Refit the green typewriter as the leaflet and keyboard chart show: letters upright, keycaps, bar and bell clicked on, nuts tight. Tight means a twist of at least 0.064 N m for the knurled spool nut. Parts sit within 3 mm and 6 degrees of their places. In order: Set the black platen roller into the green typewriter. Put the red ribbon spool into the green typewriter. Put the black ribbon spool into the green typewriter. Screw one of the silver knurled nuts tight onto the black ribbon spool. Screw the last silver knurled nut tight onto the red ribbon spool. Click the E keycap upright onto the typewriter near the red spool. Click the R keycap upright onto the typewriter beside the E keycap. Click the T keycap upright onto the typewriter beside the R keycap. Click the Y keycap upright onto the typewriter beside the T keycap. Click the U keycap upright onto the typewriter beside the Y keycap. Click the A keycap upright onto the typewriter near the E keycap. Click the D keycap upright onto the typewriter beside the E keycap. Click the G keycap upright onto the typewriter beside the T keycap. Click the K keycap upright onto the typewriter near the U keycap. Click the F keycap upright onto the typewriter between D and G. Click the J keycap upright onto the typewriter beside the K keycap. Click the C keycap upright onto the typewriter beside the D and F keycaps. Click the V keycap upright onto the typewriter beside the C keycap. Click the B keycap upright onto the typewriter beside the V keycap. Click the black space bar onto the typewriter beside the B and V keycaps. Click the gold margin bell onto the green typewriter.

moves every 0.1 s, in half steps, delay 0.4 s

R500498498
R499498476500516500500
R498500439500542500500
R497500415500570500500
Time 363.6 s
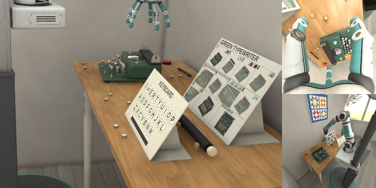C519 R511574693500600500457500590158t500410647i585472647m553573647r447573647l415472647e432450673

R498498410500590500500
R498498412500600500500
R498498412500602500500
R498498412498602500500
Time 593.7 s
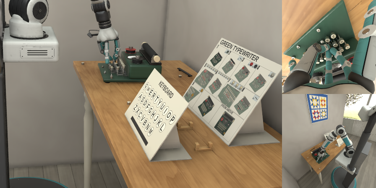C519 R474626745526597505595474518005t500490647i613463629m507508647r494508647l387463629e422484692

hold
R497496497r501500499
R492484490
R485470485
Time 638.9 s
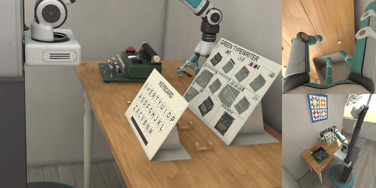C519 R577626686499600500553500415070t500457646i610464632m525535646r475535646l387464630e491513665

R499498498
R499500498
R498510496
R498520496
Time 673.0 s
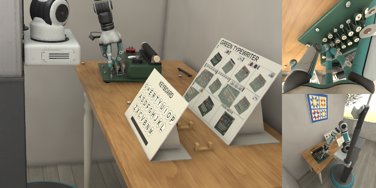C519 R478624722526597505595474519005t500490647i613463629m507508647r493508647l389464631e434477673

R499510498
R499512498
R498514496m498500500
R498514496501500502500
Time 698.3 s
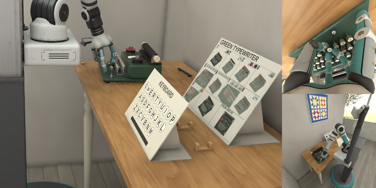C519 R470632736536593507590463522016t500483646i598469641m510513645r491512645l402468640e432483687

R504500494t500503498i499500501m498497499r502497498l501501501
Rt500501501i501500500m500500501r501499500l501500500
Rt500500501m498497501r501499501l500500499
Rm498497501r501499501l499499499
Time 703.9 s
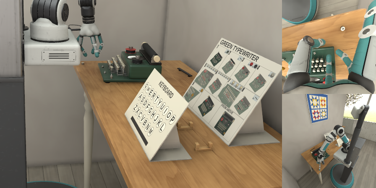C519 R443627761508600501574494567044t500470647i613464629m518524647r482524647l387463629e427487695

R498506501
R501500497
hold
R501500497t500502500m499499500r501499500
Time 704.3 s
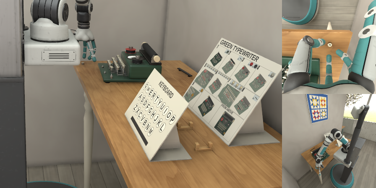C519 R435636770501600500560500580045t500470647i613464629m518525647r482524647l387463629e426494706

R501512497t500506500m497496500r503496500
R501524497t500509500m495493500r505493500
R500522500t500510500m493491500r507491500
R499512498t500511500m493490500r507490500
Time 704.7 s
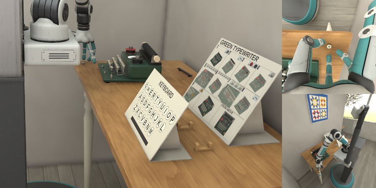C519 R435637770500600500560500580045t500470647i613464629m518525647r482524647l387463629e426495707

Rt500511500m493490500r507490500
Rt500504498i499500501m498497498r502497498l501501501
Rt500506497i496501504m497496497r503496497l503502503
Ri494501505l505502505
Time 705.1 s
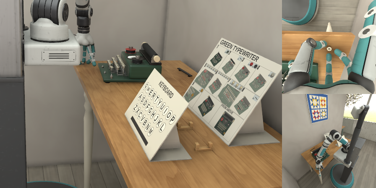C519 R435641770500600499560500580030t500478647i613464629m514519647r486519647l387463629e427497709

Ri494502505m497497499r503497499l506502505
Rt500504499i495501504l506502505
Ri495502504m498496499l505501504
Ri495502504m498497499l505501504
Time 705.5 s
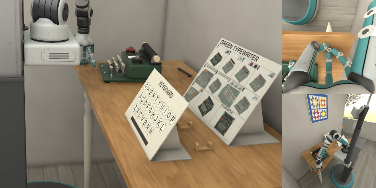C519 R435642770500600500560500580012t500487646i612464630m509512646r491512646l388464630e427497709

R502500499500504500500
R506492499500524500500i497501502l501500500
R511484500500546500500
R513484501502568499500
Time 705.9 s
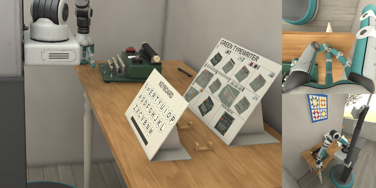C519 R435642770500600500560500580011t500488646i605466636m508512646r492511646l395466636e427497709

R516492502502584499500i498500501l503501502
R516498502500590500500l505502503
R518502501500588500500
R515508500500570500500i498501501m497496498
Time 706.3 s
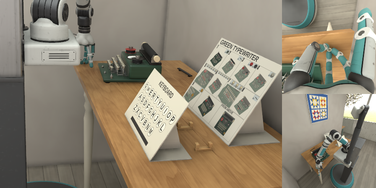C519 R436640770500600499573500568011t500487646i601467639m509512647r492511646l398467638e427497708

R509512501500548500500
R504508500502524499500
Rm498498499r501498499
R501506497500500500500
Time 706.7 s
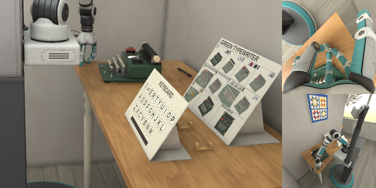C519 R440640771500600500599500511011t500487646i599468640m509512647r492511646l402468640e429497708

hold
Rt500502499m498499499
Rt500501500m499500500r500499500
R501506497500496500500t500499500m500501500r500501500
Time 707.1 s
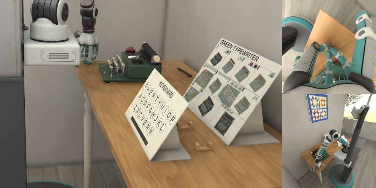C519 R441641771500600500599500488008t500489646i597468641m508510646r493510646l403468641e430498709

hold
R501506497500496500500t500499500m501501500r499501500
R501506497500496500500t500499500m501501500r499502500
R499504498500490500500t500497500m502503500r498503500
R499500498500460500500t500492500i505498497m504506500r495507500l495498497
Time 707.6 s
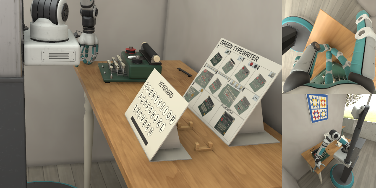C519 R441641771500600500599500489010t500488646i597468641m508511646r493510646l403468641e430498709

R499498498500436500500t500491500i510497493m505507500r495506501l490497494
R499498498500452500500t500494501i511496492m503505501r497504501l489497493
R499498498500482500500t500498501i510497492m501502501l491497493
Ri507498494l494498494
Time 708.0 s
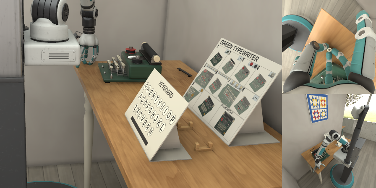C519 R441642771500600500600500496015t500485646i597468641m510513646r491513645l403468641e430498709

Rt500504499i502499498m498497499r502497499l497499497
R499500498500498500500t500504498i495501504l501500501
R501502497500492500500t500504498i494502505m498497498r502497499l502501502
R502500499500488500500i494502505l503501502
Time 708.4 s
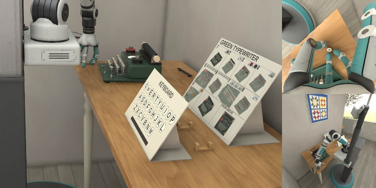C519 R441642771500600500597500524028t500478647i609464632m513518647r487517646l391465633e430498710

R502500499500492500500i494502505l503501502
Rt500501500i494502504m499499500r501499500l502501502
Ri495502503l505502503
Ri497501502
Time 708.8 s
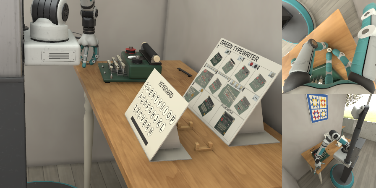C519 R441642771500600500596500527020t500482645i606465634m511515645r489515645l392465634e430498710

Ri498501502l503501502
Rt500501500i498501501m500499500l504501502
hold
Rl503501502
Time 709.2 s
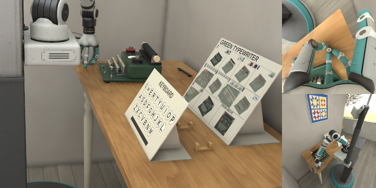C519 R441642772500600500596500530018t500483645i600468639m510514645r490513645l397467638e430499710

Rm499499500r501499500
hold
Rt500501500
hold
R499498498
Rt500501500
Rr501499500
Rm499499500
hold
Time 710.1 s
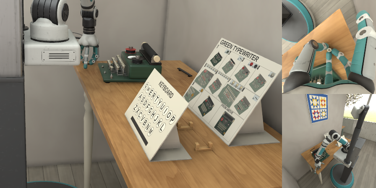C519 R441642772500600500596500530015t500485645i597469640m509513645r491512645l402468641e430499710

hold
Rt500501500
hold
hold
Rt500501499m499499499r501499499
R499496498
hold
Rm499499500r501499500
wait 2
Rt500501500m500499500
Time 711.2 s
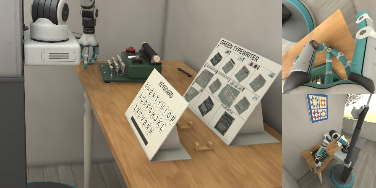C519 R441642772500600500596500529013t500486645i597469640m509512645r492511645l402468641e430498710

R501498497500502500500t500500501m500500499r500500499
Rt500499500
R499498498500498500500m501501500r499501500
Rt500499499m501502500r499502500
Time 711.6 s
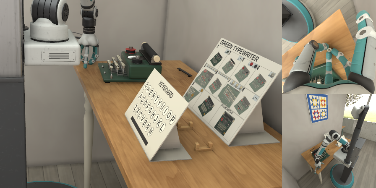C519 R441642772500600500596500530013t500486645i597469640m509512645r492511645l402468641e430498710

R499498498500498500500t500498499r499502500
Rt500495501i505498497m503504501r497505501l495498497
Rt500494501i509497494m503504501r496505501l490497493
Rt500495501i512496492m503504501r497504501l489496492
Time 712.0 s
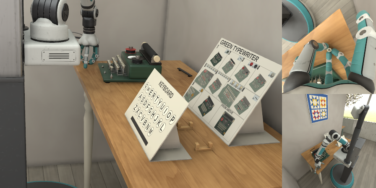C519 R441642772500600499595500530014t500485645i597469640m509513645r491512645l402468641e430498710

Rt500497501i509497493l491497492
Rt500497501i506498495m502503501r498503501l494498495
Rt500494501i503499497m503505501r496505501l497499497
Rt500492501i503499498m505506501r495507501
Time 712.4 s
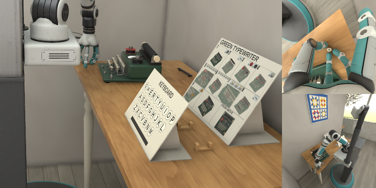C519 R441642771500600499595500530025t500480645i603466637m512516646r488516646l396466637e430498710

Rt500494500m504506500
Rm504505500l497499497
hold
Ri501499499m501501500r499501500
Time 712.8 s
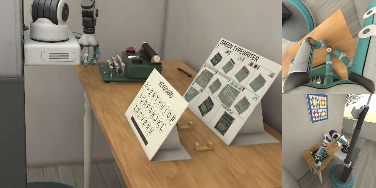C519 R441642771500600499595500530034t500474646i611464631m514520646r485520647l390464631e430498710

Ri502499498
Rm499499500
Ri501500499
hold
Rt500501500m499499500r501499500l499500499
R499500498t500505500m497496500r503496500
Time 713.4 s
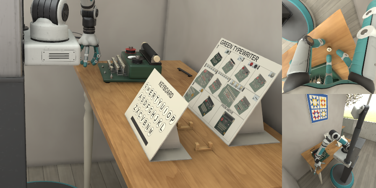C519 R441642772500600499595500530045t500470646i613463629m519525647r482524647l389464630e430498710

R500500500t500508500m495494500r505493500
R500500500502502499500t500510500m494492500r507491500l498499498
Rt500511500m493491500r507490500
Rt500511500m493490500r507490500
Rt500502499i499500500m499498499r501498499
Rt500505498i496501504m497496498r503496498l501501501
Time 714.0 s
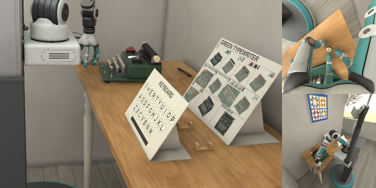C519 R441641772500600500595500530037t500474646i613463629m516522647r484522647l390464631e430498710

Rt500505498i494502505m497496498r503496498l504501504
Ri494502505l505502504
Rl504501504
Ri499501501l504501503
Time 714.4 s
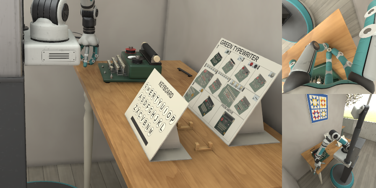C519 R442642772500600500596500529015t500485646i612464630m509513646r491512646l388464630e430498710

Rl505502504
Ri502499498
hold
R503486492
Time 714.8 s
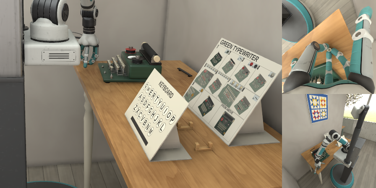C519 R441642772500600500596500529011t500487646i602467638m508512646r492511647l394466635e430498710

R507462486
R521444467503502492500
R541440439504504483500
R556446417505506476500
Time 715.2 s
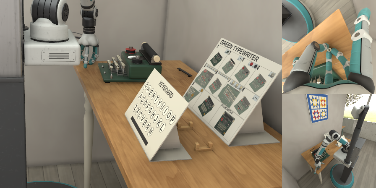C519 R441641772500600500596500529011t500487646i601467639m508512646r492511647l398467638e430498710

R563456408504508474500
R565466403506510473500
R567472402506510473500
R565484407504508474500
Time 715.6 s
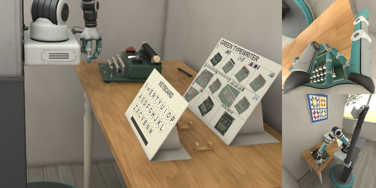C519 R448630762508600502596491527011t500487646i600467640m508512646r492511647l398467639e429490700

R558500417504506479500
R541518439504504485500
R523532466
R509530485
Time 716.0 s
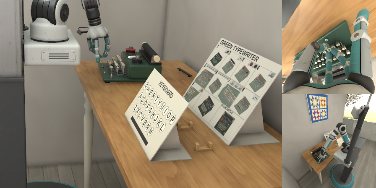C519 R463623742527596506594472520011t500487646i600467640m508511646r492511647l398467639e429481683

R502514495499500498500
hold
hold
hold
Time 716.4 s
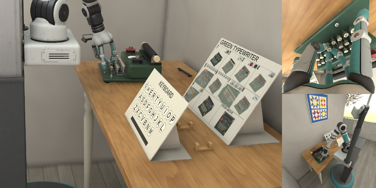C519 R471628731535593507592464517011t500487646i600467640m508511646r492511647l398467639e431480680

R500500500502504499500
R500504500502506499500
R502506499
R502506499
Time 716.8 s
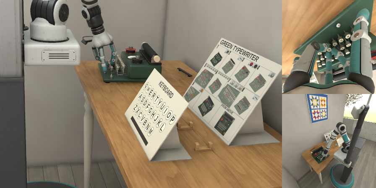C519 R471629731536593507592464517011t500487646i600467640m508511646r492511647l398467639e432480682

R499506498
R499506498
R499504498
hold
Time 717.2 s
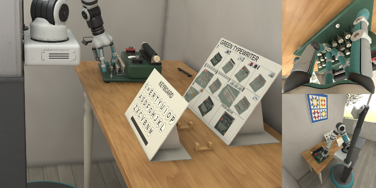C519 R471630731536593507592463515011t500487646i600467640m508511646r492511647l398467639e432481683

hold
R499500498501502502500t500502499i502499498m499499499r501498499
Rt500499500i501500500m499500500r500499500
R501500497m500501500r500501500
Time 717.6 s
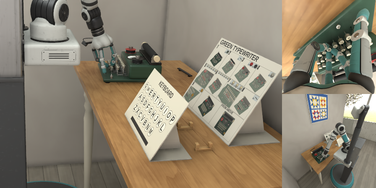C519 R471631731536593507592463515011t500487646i600467640m508511646r492511647l398467639e432481685

R501500497500498500500m501501500r499501500
Rt500499500r499501500
R499500498500498500500i499500501m501502500r499502500
Rt500497500i500499500m503504501r498503500
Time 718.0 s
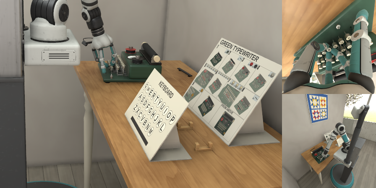C519 R471631731536593507592464514012t500486647i598468641m508511646r492511647l398467639e432481684

Ri499500501m503505501r498504500
Ri500501500m503505501r498504500
Ri500501500m503505501r498503500
Rt500501500i503499498l496499497
